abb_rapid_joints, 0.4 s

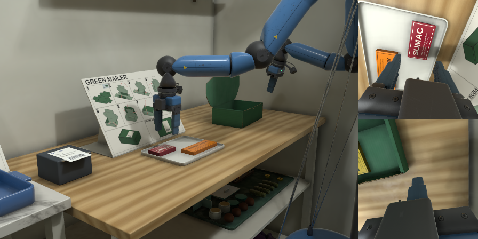R joints -3 -11 119 -1 -93 3, 416 -200 962, 26 0 -97, 0 -100 0, 0. L joints 38 26 64 0 -88 50, 484 532 907, 2 1 -100, 100 -3 2, 68. Torso joints 816. Base. Camera -331 1520 1255, 59 -77 -24, -79 -61 0
T_ROB_R: MoveAbsJ [-3.2,-11.4,118.9,-0.8,-92.6,2.9], vmax, fine, tool0;
T_ROB_R: g_MoveTo 0.0;
T_ROB_L: MoveAbsJ [38.1,25.9,63.7,0.1,-88.5,50.3], vmax, fine, tool0;
T_ROB_L: g_MoveTo 67.5;
Set_torso [816.0];
Set_base [0.0,0.0,0.0];

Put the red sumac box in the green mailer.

T_ROB_L: MoveAbsJ [40.0,30.0,56.3,0.0,-86.4,51.5], vmax, fine, tool0;
Set_base [-0.1,0.0,0.0];
